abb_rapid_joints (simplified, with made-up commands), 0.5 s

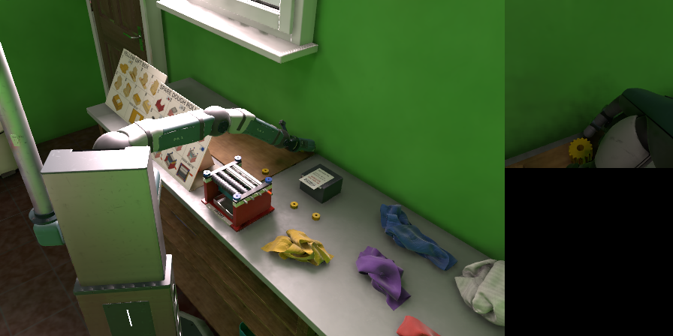R joints 57 87 40 -2 57, 548 -674 883, 67 -10 -73, -15 -99 0, 25, tips 15 19 124, 16 75 125, 6 43 74. Torso joints 747. Base. Camera -931 -266 1890, 80 -10 -59, -11 -99 2
MoveAbsJ [56.6,87.0,40.4,-1.5,57.1], v10, fine, tool0;
g_MoveTo 24.6;
Set_thumb [15.1,19.4,124.3];
Set_index [15.5,74.6,125.5];
Set_middle [6.5,43.4,73.8];
Set_torso [747.3];
Set_base [0.0,0.0,0.0];

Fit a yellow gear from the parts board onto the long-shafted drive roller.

MoveAbsJ [56.6,86.9,40.5,-1.8,57.1], v10, fine, tool0;
g_MoveTo 15.5;
Set_thumb [15.1,25.9,124.3];
Set_index [15.6,67.5,125.5];
Set_middle [6.5,43.4,73.9];
Set_base [-0.1,0.0,0.0];
